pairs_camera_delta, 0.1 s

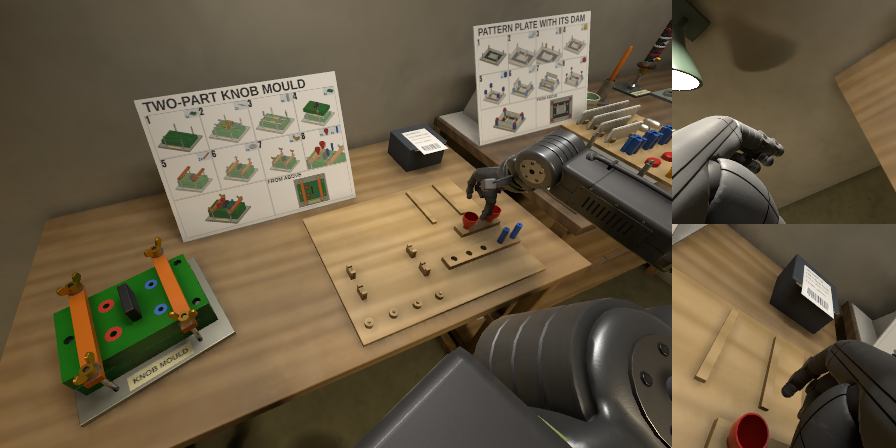R 297 -40 665, 0 70 71, -12 -71 70, 36, tips 13 6 104, 13 73 105, 5 36 62, -8 34 55, -18 33 50. L -532 105 165, 0 70 71, 62 56 -55, 81, tips 13 10 103, 18 -89 104, 3 -90 105, -11 -90 102, -24 -88 86. Base. Head -38 46. Camera 537, 0 -70 -72

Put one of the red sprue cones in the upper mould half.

R: position x=-2 y=+16 z=+16 rotation rx=+0.3 ry=-0.2 rz=-0.3 grip=-6 thumb thumb_x=+0 thumb_y=+4 thumb_z=+0 index index_x=+0 index_y=-5 index_z=+0 middle middle_x=+0 middle_y=+0 middle_z=+0 ring ring_x=+0 ring_y=+0 ring_z=+0 little little_x=+0 little_y=+0 little_z=+0 | L: position x=+0 y=+0 z=+0 | base forward=+0 left=+0 turn_left=+0.0
